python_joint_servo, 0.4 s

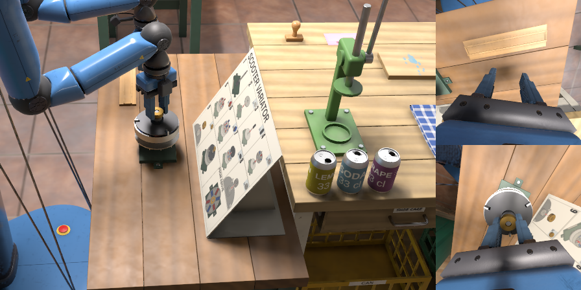R joints -25 2 106 0 -108 81, 408 -66 128, 0 0 -100, 83 55 0, 32. L joints 1 -7 108 0 -101 -23, 389 223 87, 0 0 -100, 37 93 0, 52. Torso joints 830. Base. Camera 357 -1367 1169, 12 74 -66, 99 -12 6
right.servo_j([-0.429, 0.026, 1.848, -0.002, -1.876, 1.413])
right.gripper.move(0.032)
left.servo_j([0.024, -0.129, 1.883, 0.000, -1.756, -0.398])
left.gripper.move(0.052)
torso.move(0.830)
base.move(0.000, 0.000, 0.000)

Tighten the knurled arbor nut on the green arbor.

right.servo_j([-0.430, 0.027, 1.849, -0.002, -1.879, 1.530])
right.gripper.move(0.001)
